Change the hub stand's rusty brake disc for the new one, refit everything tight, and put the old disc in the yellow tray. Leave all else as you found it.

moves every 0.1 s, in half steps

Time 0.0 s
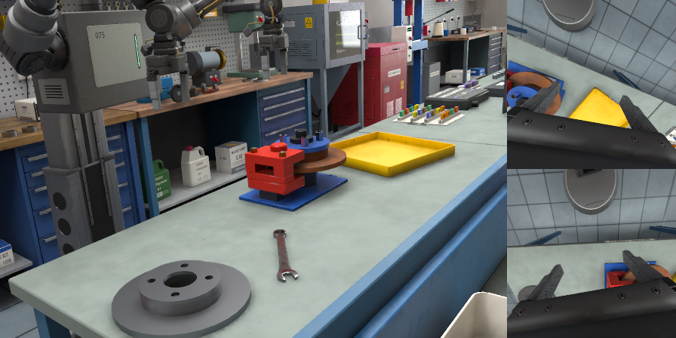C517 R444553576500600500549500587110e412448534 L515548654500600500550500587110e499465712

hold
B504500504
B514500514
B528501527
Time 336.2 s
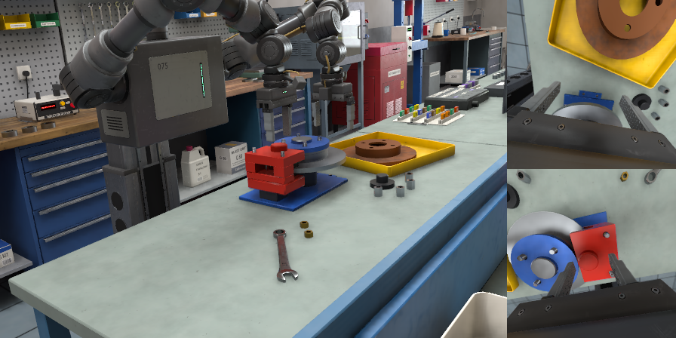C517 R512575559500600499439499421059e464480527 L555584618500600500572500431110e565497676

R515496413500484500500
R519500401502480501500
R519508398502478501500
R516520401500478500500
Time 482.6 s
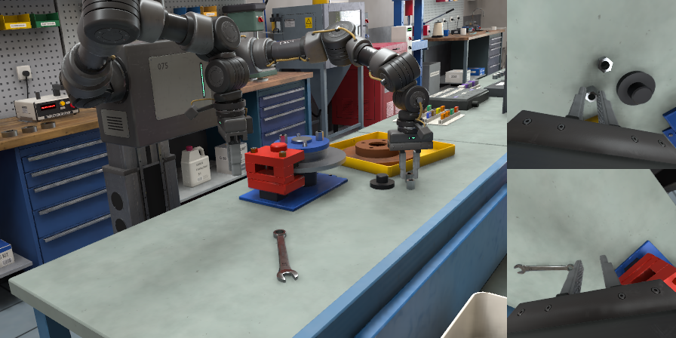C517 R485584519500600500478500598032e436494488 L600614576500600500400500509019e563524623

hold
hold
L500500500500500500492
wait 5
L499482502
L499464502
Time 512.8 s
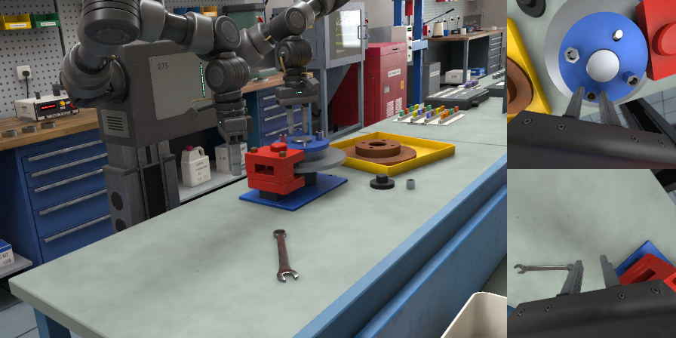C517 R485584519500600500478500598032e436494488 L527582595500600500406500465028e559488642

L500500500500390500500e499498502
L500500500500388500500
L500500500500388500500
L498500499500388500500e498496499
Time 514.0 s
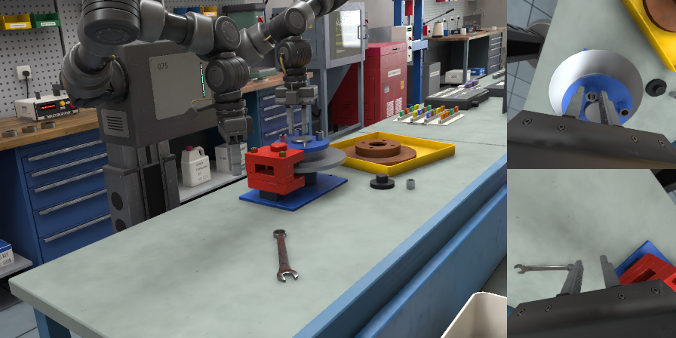C517 R485584519500600500478500598032e436494488 L527582595500600500595500469028e559488642

L499500502500448500500
hold
hold
L498498499500502500482
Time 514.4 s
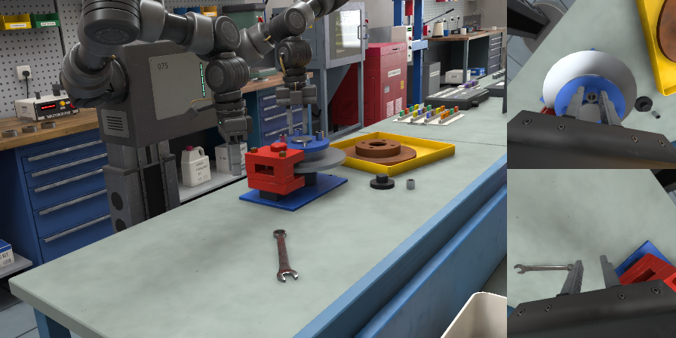C517 R485584519500600500478500598032e436494488 L527582595500600500600500491028e559488642

hold
L500500500
hold
hold
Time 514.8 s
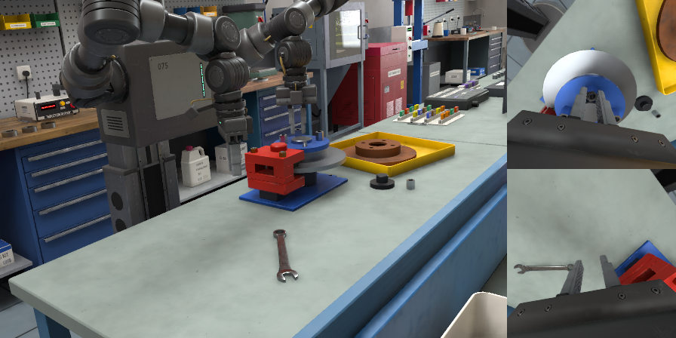C517 R485584519500600500478500598032e436494488 L527582595501600500600499491018e559488642

hold
L499500502500500503492
hold
hold
L499500502500500500500
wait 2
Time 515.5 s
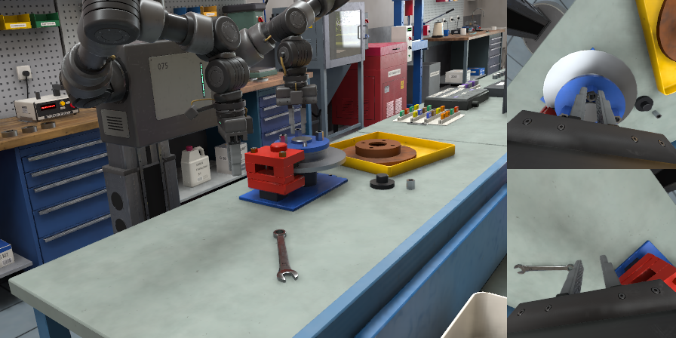C517 R485584519500600500478500598032e436494488 L527582595500600500600500491018e559488642

L499500502500536500500e497496500
L499500502500572500500
L499500502500594500500
L499500502500606500500e500500500
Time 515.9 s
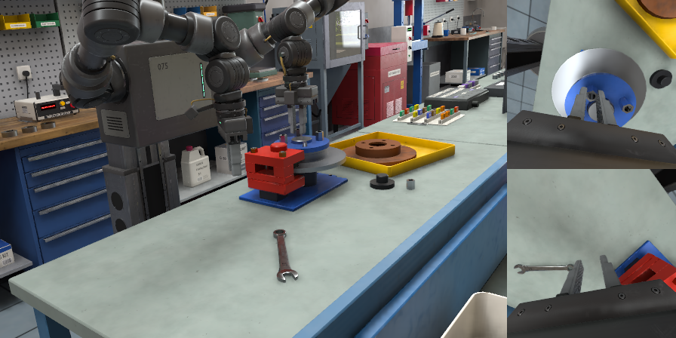C517 R485584519500600500478500598032e436494488 L527582595500600500580500440018e559488642

L500500500500610500500
L500500500500612500500
L500500500500610500500e500500500
L500500500500610500500
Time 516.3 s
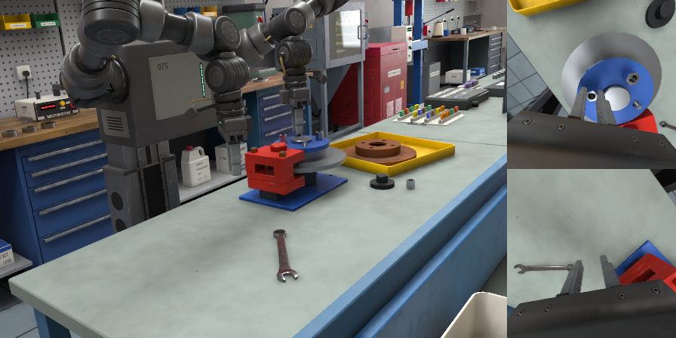C517 R485584520500600500478500598032e436494488 L527582595500600500510500400018e559488642

L500500500500610500500
L500500500500612500500e500500500
L500500500500614500500
L500500500500610500500
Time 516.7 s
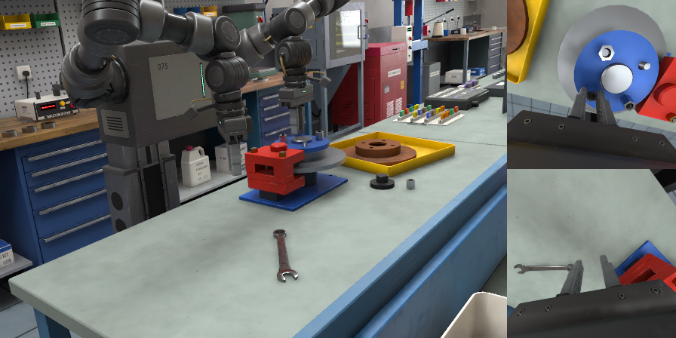C517 R485584520500600500478500598032e436494488 L527582595500600500432500426018e559489642

L500500500500612500500e500498500
L498500499500610500500
L498500499500612500500
L498500499500612500500e500500500
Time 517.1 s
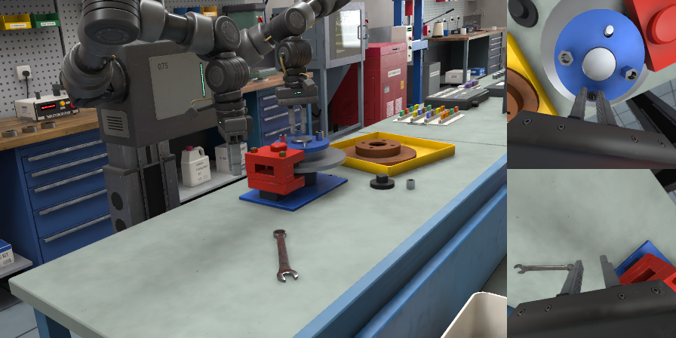C517 R485584520500600500478500598032e436494488 L527582596500600500400500501018e559489642

L498500499500612500500
L498500499500610500500
L498500499500612500500e500500500
L498500499500610500500
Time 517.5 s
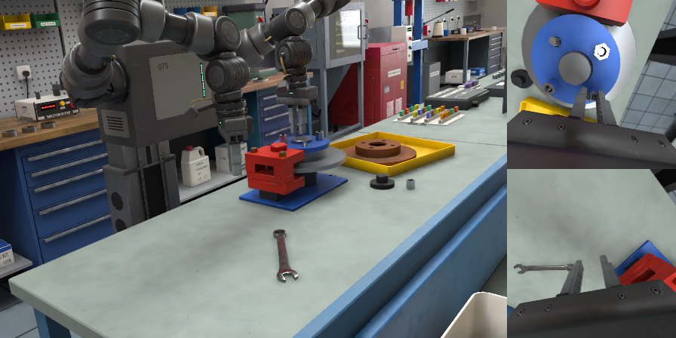C517 R485584520500600500478500598032e436494488 L527582595500600500433500574018e559489642

L498500499500602500500
L498500499500590500500e500500500
L498500499500574500500
L498500499500562500500
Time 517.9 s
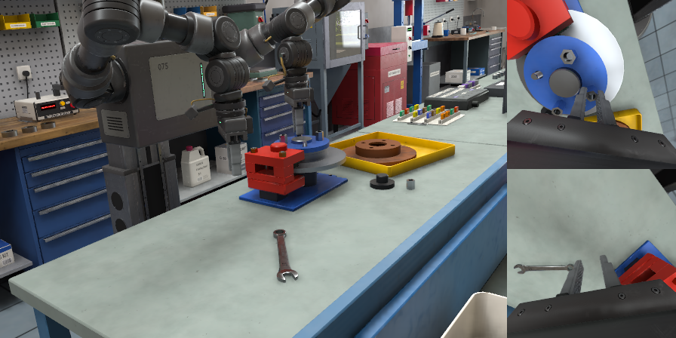C517 R485584520500600500478500598032e436494488 L527582595500600500489500599018e559489642

L497500500500556500500
L497500500500552500500
L497500500500534500500
hold
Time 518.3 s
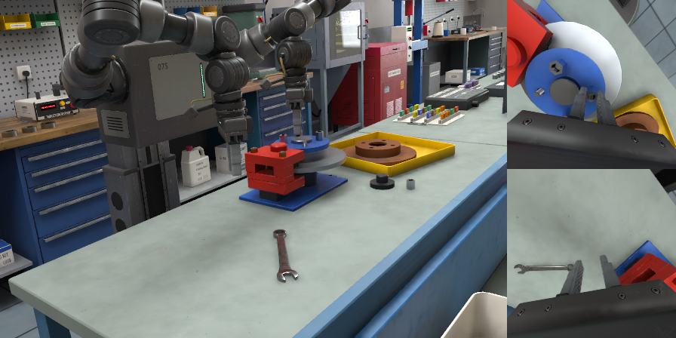C517 R485584519500600500478500598032e436494488 L527582595500600500518500598019e560490642

hold
L498500499500502500515
Le498494499
hold
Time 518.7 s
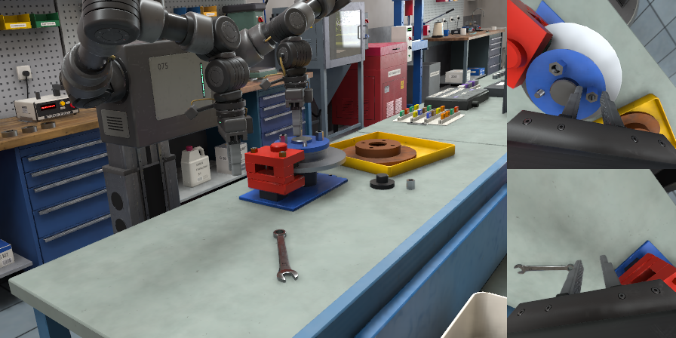C517 R485584519500600500478500598032e436494488 L527582595500600500519500598034e559489642

L500500500500502500500
hold
L502500501
hold
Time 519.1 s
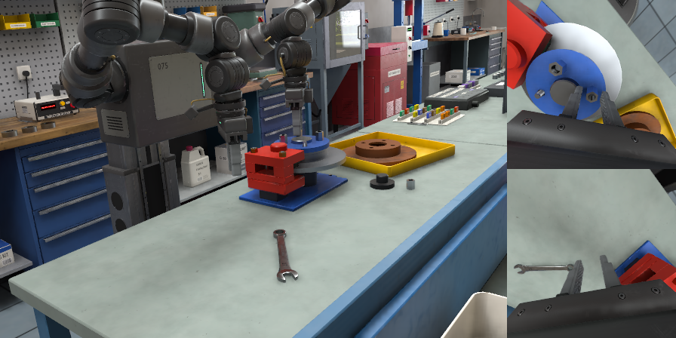C517 R485584519500600500478500598032e436494488 L527582595500600500520500598034e559489642

hold
hold
L500484500
L500468500500498500500
L507460498500492500500
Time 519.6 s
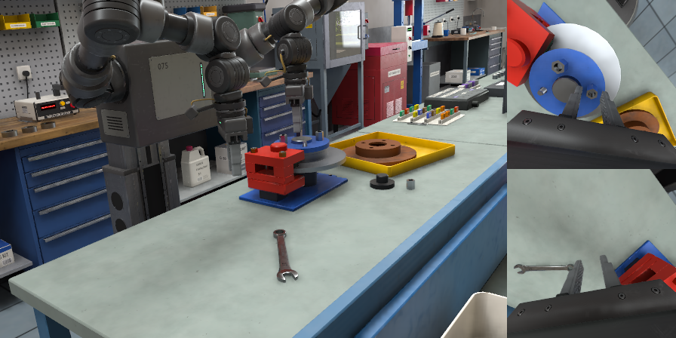C517 R485584519500600500478500598032e436494488 L527579595500600500519500598034e559487643

L516460492500482500500
L536474483500464500500
L555492475500444500500
L573502465502424501500e507510498
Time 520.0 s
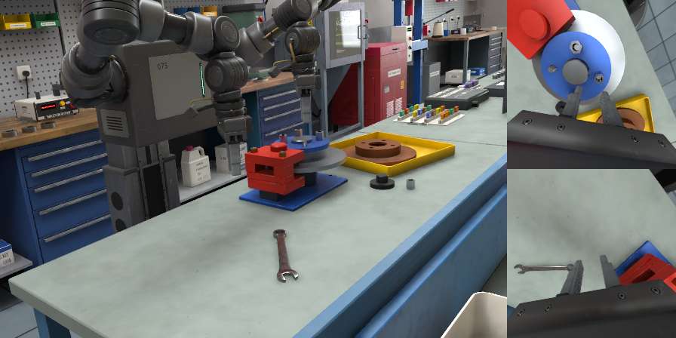C517 R484584520500600500478500598032e436494488 L534573592500600500493500600034e558486646

L586504458500408500500e496498489
L593506456500402500500e496500482
L596510456498398499500e503516474
L592526457500398497500
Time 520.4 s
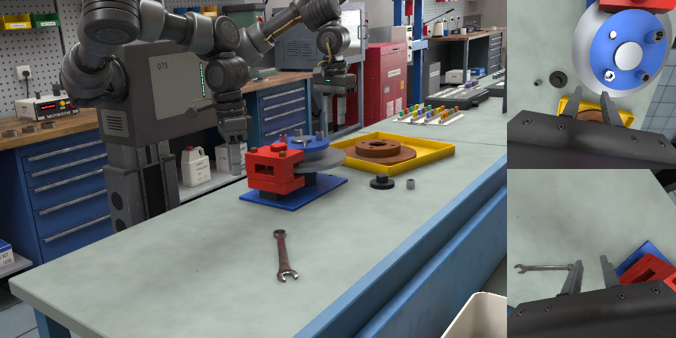C517 R484584519500600500478500598032e436494488 L553574583499600500429499570034e558487642

L590542459500396497500
L588552459498396499500
L582556460500400500500
L581558462501400498500
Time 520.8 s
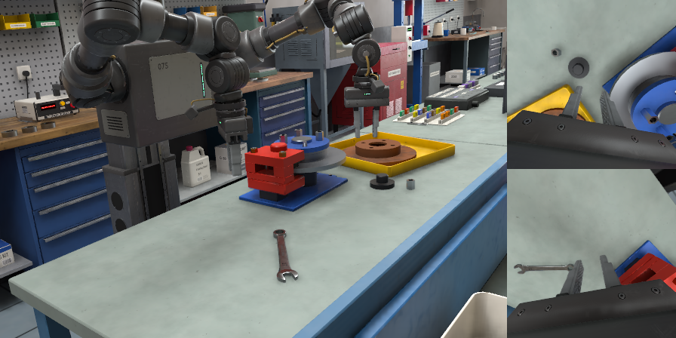C517 R485584519500600500478500598032e436494488 L573584574499600500400499501034e561499633

L581558462500400497500
L579558460500400497500
L575556462500406497500
L561548471500424497500
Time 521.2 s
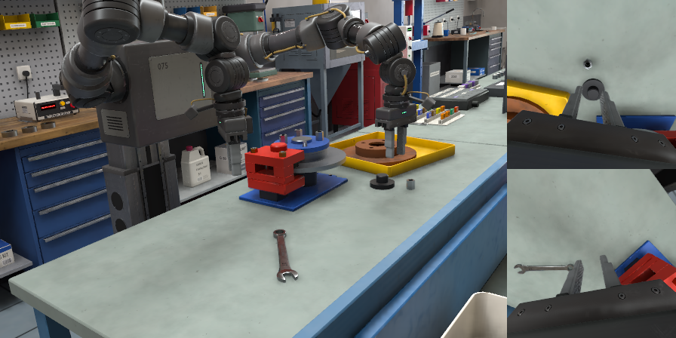C517 R485584520500600500478500598032e436494488 L590596566499600500425499434034e560514618

L543538478500444497500
L525534487498466499500
L511532493500486500500
L505524497501496498500
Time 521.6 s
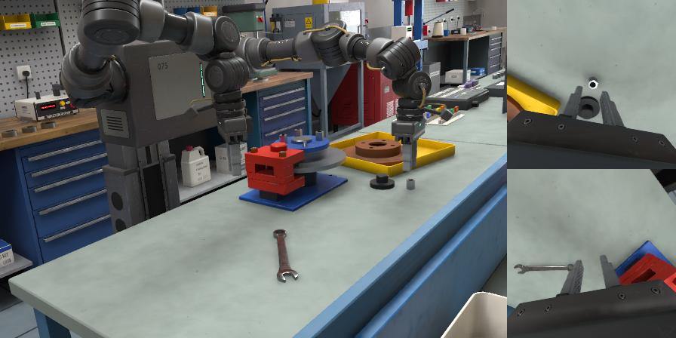C517 R485584519500600500478500598032e436494488 L596604564499600500447500415034e555524609

L501514498
L500506500
L500504500
hold
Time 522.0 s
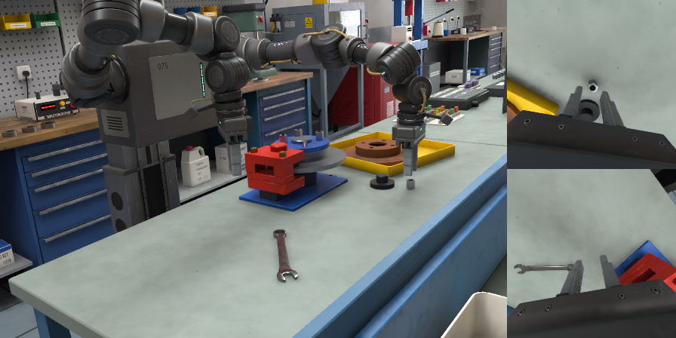C517 R485584519500600500478500598032e436494488 L596606563500600500447500415034e555525608

hold
hold
L498506499
L500516497
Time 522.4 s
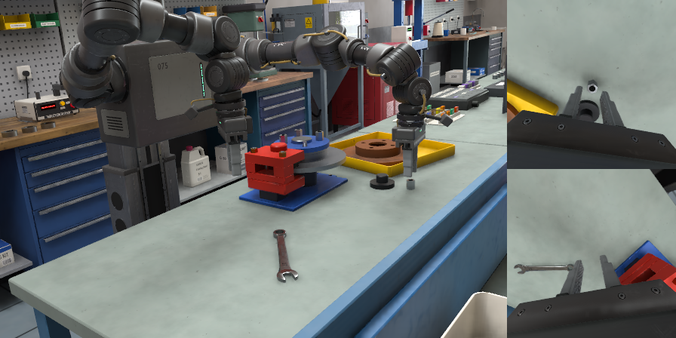C517 R485584519500600500478500598032e436494488 L596608563500600500447500415034e555525608

L500524497
L501528498
L501526498
L500520500
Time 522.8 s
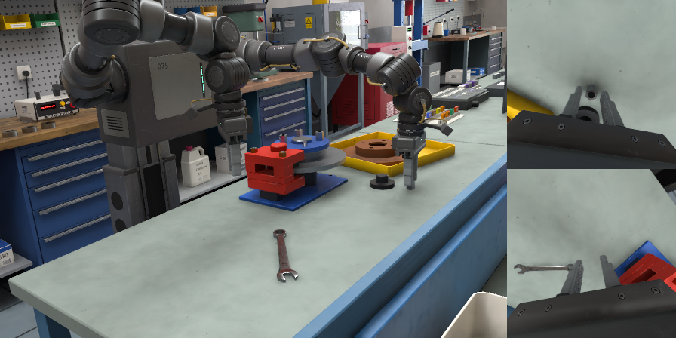C517 R485584519500600500478500598032e436494488 L596613563500600500447500415034e554530607

L500510500
hold
hold
L500500500499500502476
hold
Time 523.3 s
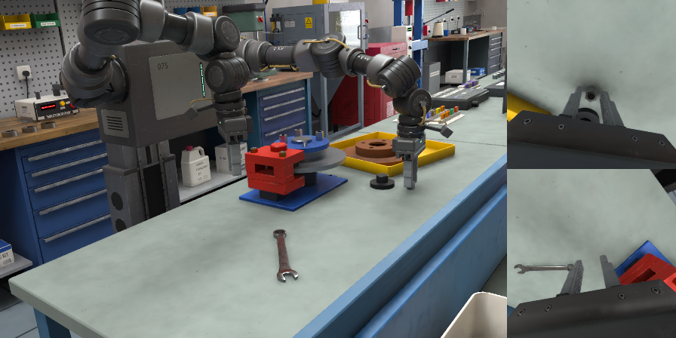C517 R485584519500600500478500598032e436494488 L596614563500600500447500415032e554531606

hold
hold
hold
hold
L499484502
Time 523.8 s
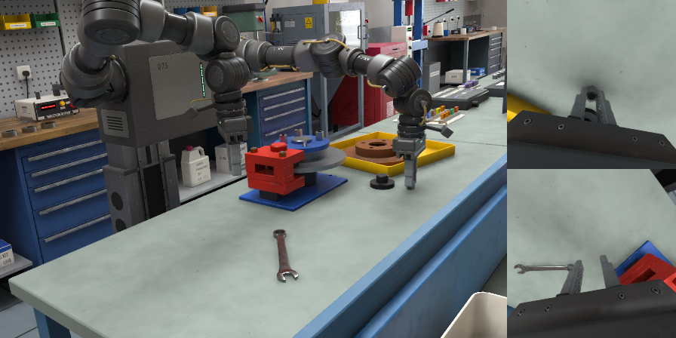C517 R485584519500600500478500598032e436494488 L596614563499600500447500415018e554531607

L497464500501496498500
L489440501500482500500
L475426503500464500500e517434536
L454428507500450500500e522422553
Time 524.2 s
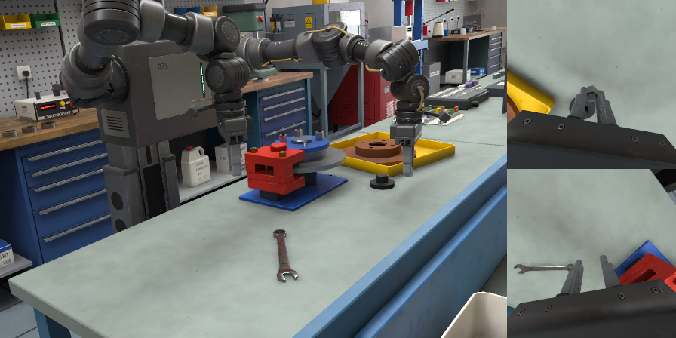C517 R485584519500600500478500598032e436494488 L594603563500600500460500409018e557521611

L434438509500444500500e518426555
L421438510499438502500e511426551
L415438512500432503500e501430541
L412438512500430503500e493432532
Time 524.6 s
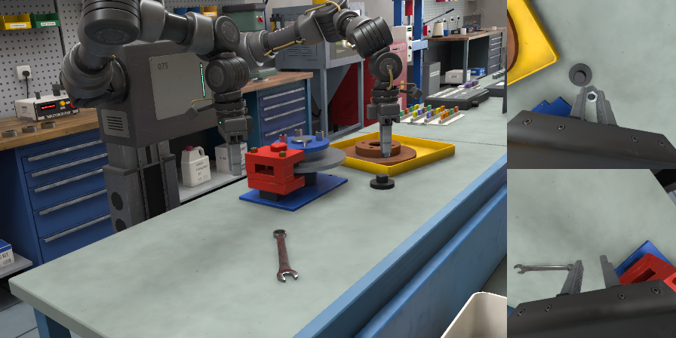C517 R485584520500600500478500598032e436494488 L578589565501600499504499400018e559505622

L410438511502430501500e485432526
L410438511502430501500e481436521
L410440511500432503500e479442517
L406448510500430503500e476444514
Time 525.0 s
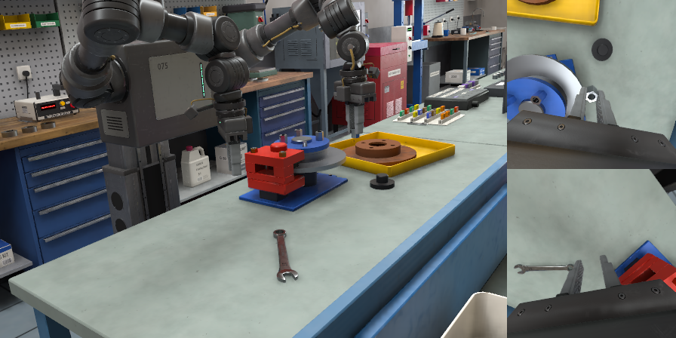C517 R485584519500600500478500598032e436494488 L559576567501600500553499415018e555491627

L400458511500430503500e477454507
L399470512502432501500e476460502
L400480511502434501500e478470496
L417490509500446503500e486486492
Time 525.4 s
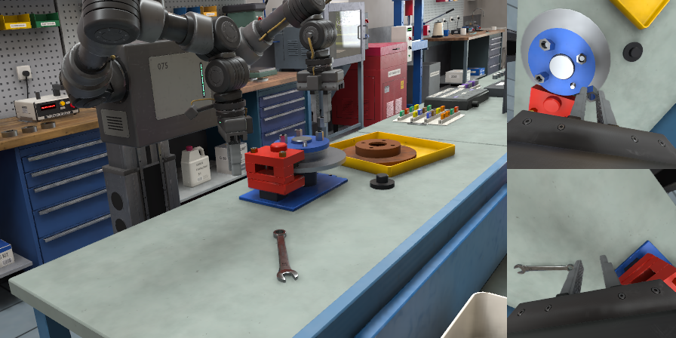C517 R485584519500600500478500598032e436494488 L538569570501600500588499452018e550482628

L439498506500460503500
L465510503500476503500
L484522500
L494522501500496500500
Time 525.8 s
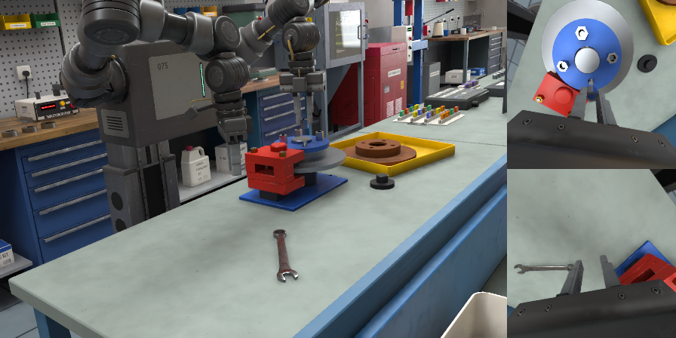C517 R485584520500600500478500598032e436494488 L529571570500600500595500470018e550483626

L497516500500498500500
L498510499
L500508500
L500506500
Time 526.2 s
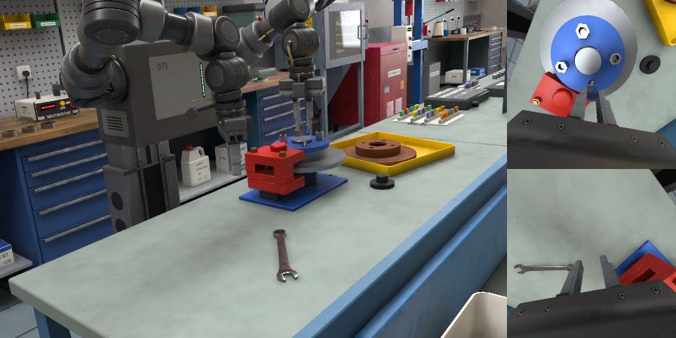C517 R485584519500600500478500598032e436494488 L529574570500600500596500471018e551485625

L500504500
hold
hold
hold
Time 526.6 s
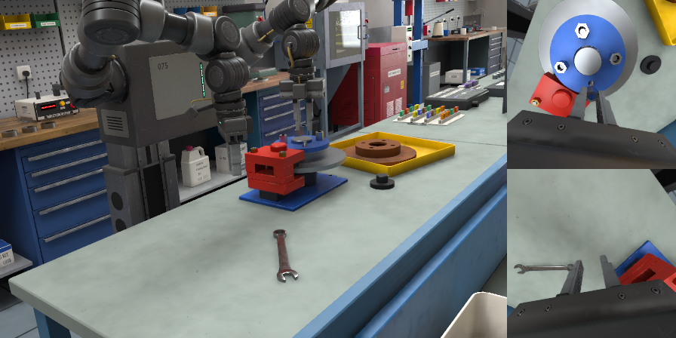C517 R485584519500600500478500598032e436494488 L529574570500600500596500471018e551486625

L500510500
L502518501
L502522501
L500520500
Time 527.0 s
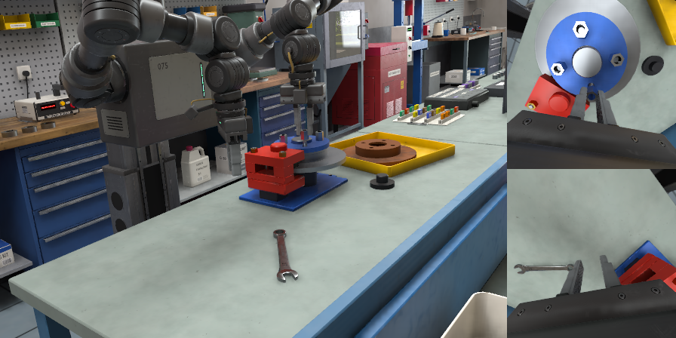C517 R485584519500600500478500598032e436494488 L529578570500600500596500471018e552488625

L500520500
L500516500
hold
L500502500
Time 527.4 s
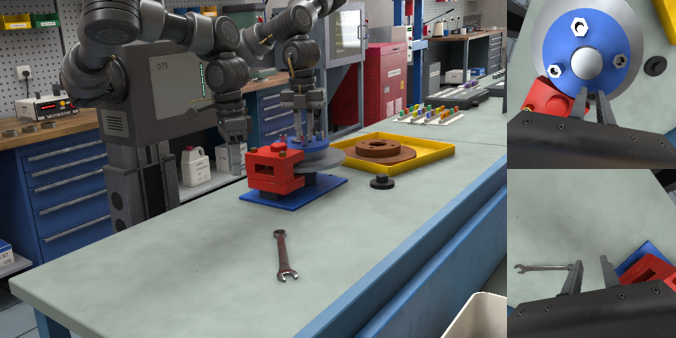C517 R485584519500600500478500598032e436494488 L529581570500600500596500471018e553490624

hold
hold
L500500500500518500500
L500500500500542500500e493490499
L500500500500572500500
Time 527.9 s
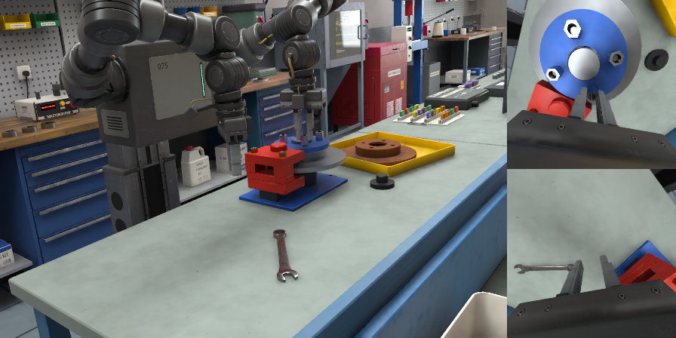C517 R485584520500600500478500598032e436494488 L529581570500600500590500457018e552489624

L500500500500596500500
L500500500500608500500
L500500500500610500500e488484499
L498500499500610500500
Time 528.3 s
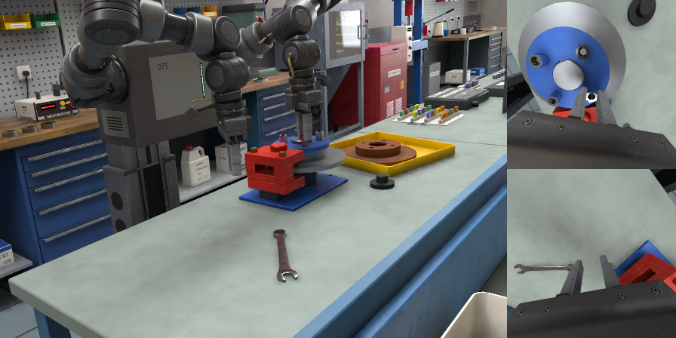C517 R485584520500600500478500598032e436494488 L529581570500600500536500407018e551487624

L498500499500610500500
L498500499500610500500e491486498
L498500499500610500500
L498500499500610500500e490484500
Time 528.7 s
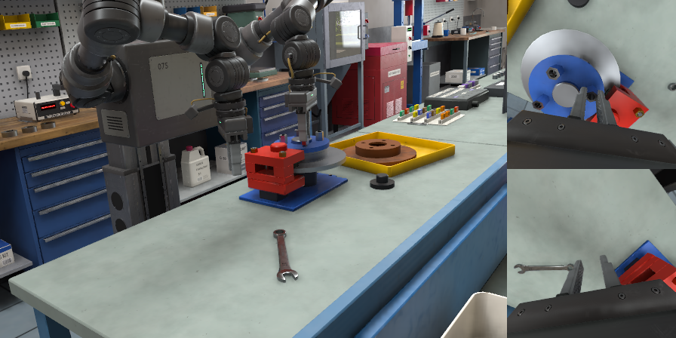C517 R485584520500600500478500598032e436494488 L529581570500600500455500411018e549484623

L498500499500610500500
L498500499500610500500
L498500499499610502500e489486501
L498500499499610502500
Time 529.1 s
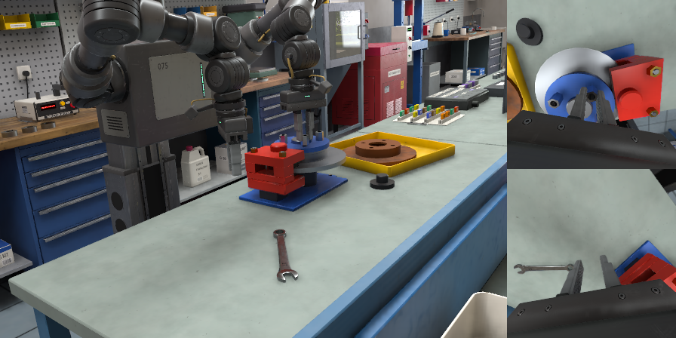C517 R485584520500600500478500598032e436494488 L529581570500600500404500472018e546481623

L497500500500612500500
L497500500500612500500
L497500500499612502500e488484499
L497500500499610502500
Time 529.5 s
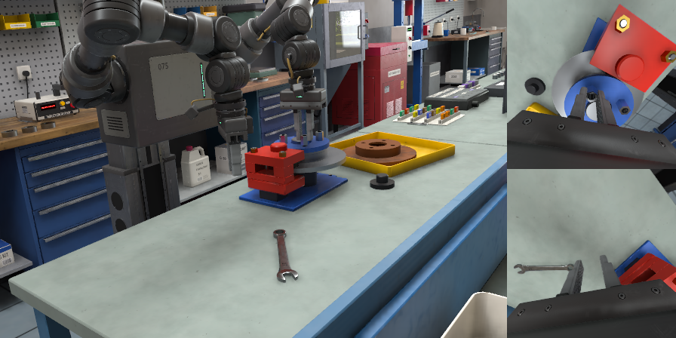C517 R485584519500600500478500598032e436494488 L529581570500600500415500552018e544478622

L497500500500608500500
L497500500500612500500e502504501
L499500502500610500500
L499500502500610500500
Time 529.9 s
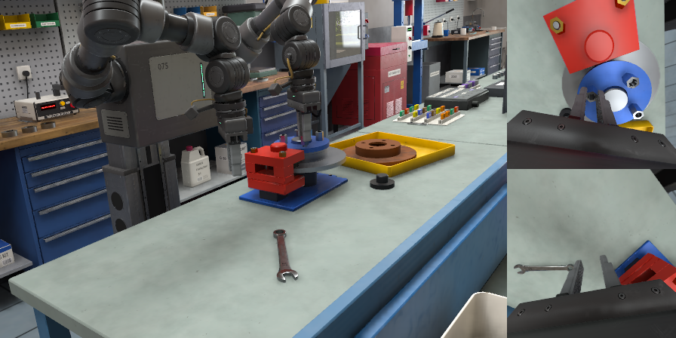C517 R485584519500600500478500598032e436494488 L529581570500600500480500598018e543477622

L499500502500608500500
L499500502500582500500
L499500502500554500510
L499500502500528500500
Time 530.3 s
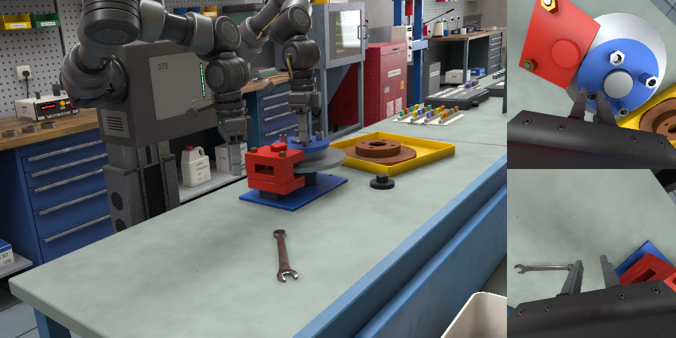C517 R485584519500600500478500598032e436494488 L529581570500600500541500591018e542476622

L499500502500510500500
hold
L500500500500494500500
L500500500500464500500
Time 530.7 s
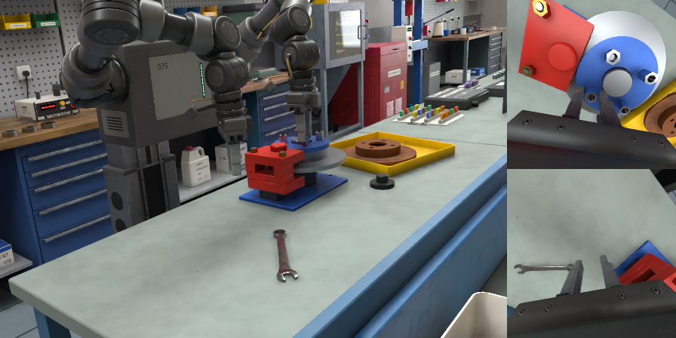C517 R485584520500600500478500598032e436494488 L529581571500600500544500590028e541476622

L500500500500428500500e506506502
L500500500500406500500
L500500500500394500500
L500500500500388500500e513512503
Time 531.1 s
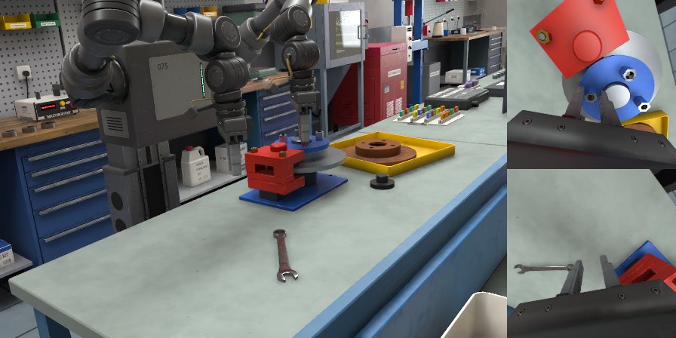C517 R485584519500600500478500598032e436494488 L529581571500600500480500598028e544478623

L501500498500390500500
L500500500500390500500
L500500500500388500500e510510503
L500500500500388500500
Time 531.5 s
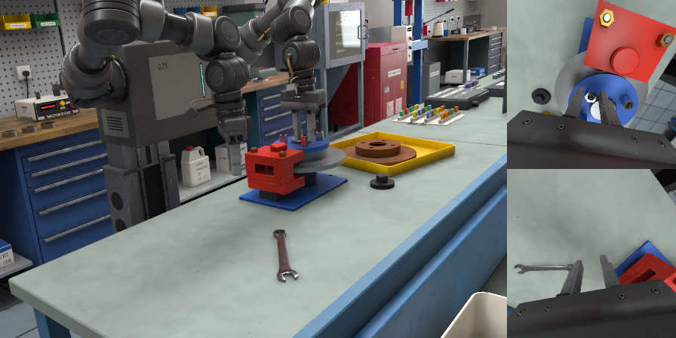C517 R485584519500600500478500598032e436494488 L529581570500600500415500552028e546481623

L499500502500388500500
L499500502500390500500
L500500500500388500500e507510501
L500500500500388500500
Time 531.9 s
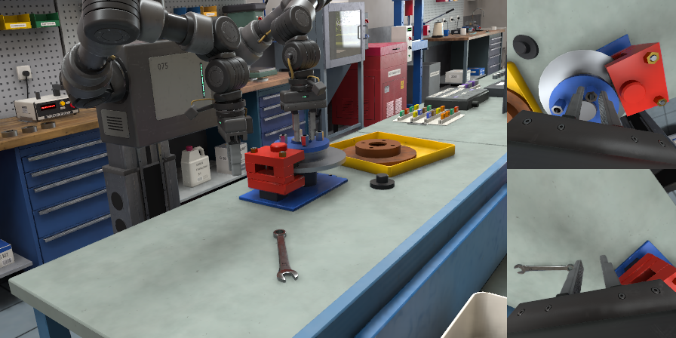C517 R485584519500600500478500598032e436494488 L529581571500600500404500472028e549484623

L500500500500388500500
L500500500500388500500
L500500500500388500500e507512498
L500500500500388500500
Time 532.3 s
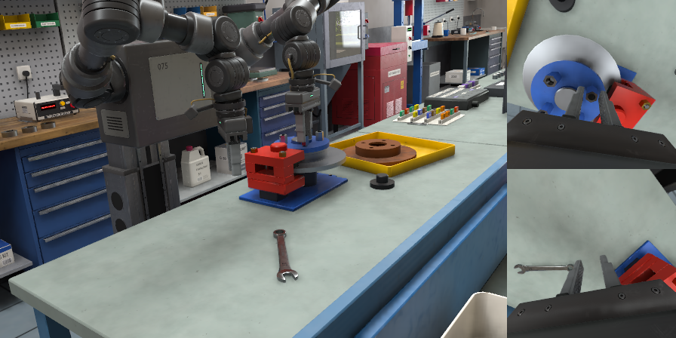C517 R485584519500600500478500598032e436494488 L529581571500600500457500410028e551487624

L498500499500388500500
L500500500502388501500e506510499
L500500500502388501500
L500498500500388500500
